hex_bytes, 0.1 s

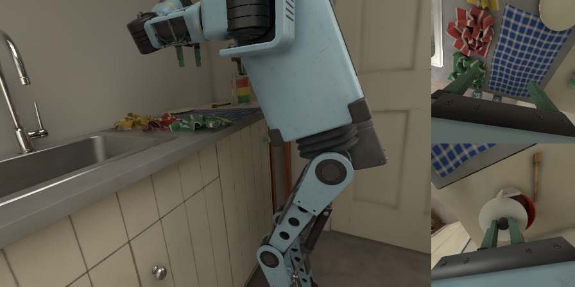R 162 -29 1371, 1 100 -2, -74 2 67, 23. L -97 -86 1013, 0 100 0, 50 0 87, 110. Base. Camera 1064, -3 26 96, 99 12 0

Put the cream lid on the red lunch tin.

7FA81B801800800800E25800800800800800800000800800800
